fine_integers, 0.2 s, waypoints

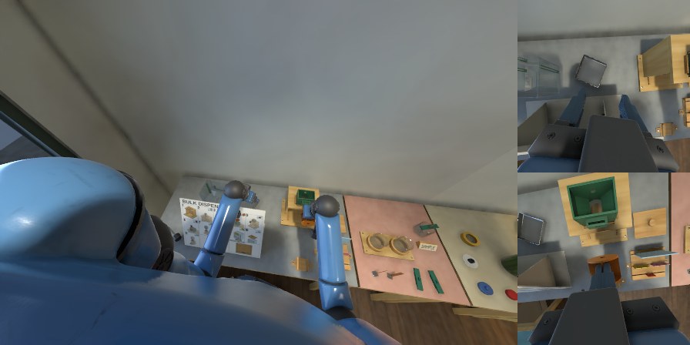R 476 -60 270, 25 8 -97, 29 -96 0, 2. L 468 239 253, 42 0 -91, 0 -100 0, 62. Base. Camera 99 29 1003, 56 23 -79, 39 -92 0
47646,-5997,26954,-30416,-4444,-3999,167,46834,23946,25305,-30660,55,-6742,6174,0,0,0

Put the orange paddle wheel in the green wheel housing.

51784,-4697,30324,-30446,-4313,-4000,0,46861,23964,25312,-30665,55,-6737,6174,-14,-13,1
